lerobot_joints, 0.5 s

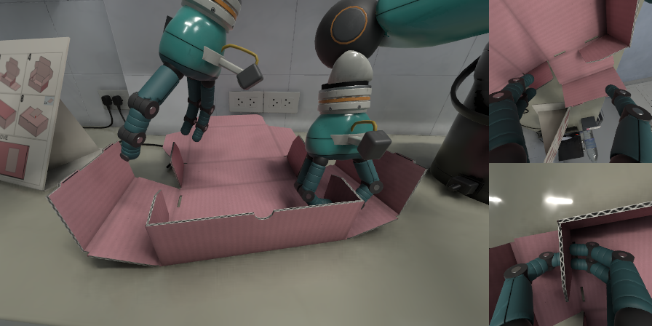R joints 86 47 -85 94 98 -83 -28, 415 -136 18, -21 -6 -98, -3 100 -6, 0, tips 0 -9 128, 12 6 130, -12 6 130. L joints 107 34 -94 87 100 -98 55, 448 105 128, -2 43 -90, -95 27 15, 109, tips 0 64 146, 12 -63 147, -12 -62 147. Torso joints 488. Base. Head 0 27. Camera 200 0 215, 89 0 -46, 0 -100 0
{"right_j1.pos": 85.8, "right_j2.pos": 46.6, "right_j3.pos": -85.3, "right_j4.pos": 94.1, "right_j5.pos": 97.6, "right_j6.pos": -83.1, "right_j7.pos": -28.1, "right_grip.pos": 0, "right_thumb_x.pos": 0.0, "right_thumb_y.pos": -9.2, "right_thumb_z.pos": 128.3, "right_index_x.pos": 11.5, "right_index_y.pos": 5.7, "right_index_z.pos": 130.0, "right_middle_x.pos": -11.5, "right_middle_y.pos": 6.0, "right_middle_z.pos": 130.2, "left_j1.pos": 107.2, "left_j2.pos": 33.6, "left_j3.pos": -94.3, "left_j4.pos": 87.4, "left_j5.pos": 99.5, "left_j6.pos": -98.0, "left_j7.pos": 54.7, "left_grip.pos": 86, "left_thumb_x.pos": 0.0, "left_thumb_y.pos": 63.6, "left_thumb_z.pos": 146.0, "left_index_x.pos": 11.5, "left_index_y.pos": -62.7, "left_index_z.pos": 147.4, "left_middle_x.pos": -11.5, "left_middle_y.pos": -62.1, "left_middle_z.pos": 147.0, "t1.pos": 488.5, "forward.pos": 0.0, "left.pos": 0.0, "turn_left.pos": 0.0, "pan.pos": 0.0, "tilt.pos": 27.5}

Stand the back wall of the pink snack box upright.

{"right_j1.pos": 85.8, "right_j2.pos": 46.3, "right_j3.pos": -85.5, "right_j4.pos": 93.9, "right_j5.pos": 97.6, "right_j6.pos": -83.4, "right_j7.pos": -28.1, "right_grip.pos": 0, "right_thumb_x.pos": 0.0, "right_thumb_y.pos": 6.8, "right_thumb_z.pos": 117.2, "right_index_x.pos": 11.5, "right_index_y.pos": -9.2, "right_index_z.pos": 120.0, "right_middle_x.pos": -11.5, "right_middle_y.pos": -7.1, "right_middle_z.pos": 121.7, "left_j1.pos": 102.0, "left_j2.pos": 42.2, "left_j3.pos": -88.5, "left_j4.pos": 87.3, "left_j5.pos": 96.8, "left_j6.pos": -89.8, "left_j7.pos": 14.9, "left_grip.pos": 67, "left_thumb_x.pos": 0.0, "left_thumb_y.pos": 51.8, "left_thumb_z.pos": 145.7, "left_index_x.pos": 11.5, "left_index_y.pos": -46.5, "left_index_z.pos": 146.7, "left_middle_x.pos": -11.5, "left_middle_y.pos": -44.7, "left_middle_z.pos": 146.6, "t1.pos": 487.9, "forward.pos": 0.1, "left.pos": 0.0, "turn_left.pos": 0.0, "pan.pos": 0.0, "tilt.pos": 27.5}
